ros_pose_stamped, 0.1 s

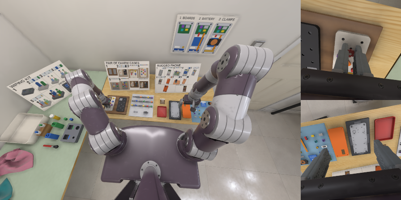R 335 -241 1050, 0 0 -100, 0 100 0, 94. L 388 426 854, 0 -1 -100, 1 100 -1, 15. Base. Camera 8 5 1710, 48 3 -88, 6 -100 0
right_pose: {position: {x: 0.3354, y: -0.2406, z: 1.0503}, orientation: {x: 0.000, y: -1.000, z: 0.000, w: 0.001}}
right_gripper: {position: 0.0940}
left_pose: {position: {x: 0.3882, y: 0.4258, z: 0.8544}, orientation: {x: 0.003, y: 1.000, z: -0.003, w: 0.000}}
left_gripper: {position: 0.0153}
base: {forward: 0.0000, left: 0.0000, turn_left: 0.000}

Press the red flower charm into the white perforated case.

right_pose: {position: {x: 0.3357, y: -0.2406, z: 1.0503}, orientation: {x: 0.000, y: -1.000, z: 0.000, w: 0.001}}
left_pose: {position: {x: 0.3869, y: 0.4273, z: 0.8523}, orientation: {x: 0.004, y: 1.000, z: -0.002, w: 0.000}}
left_gripper: {position: 0.0003}
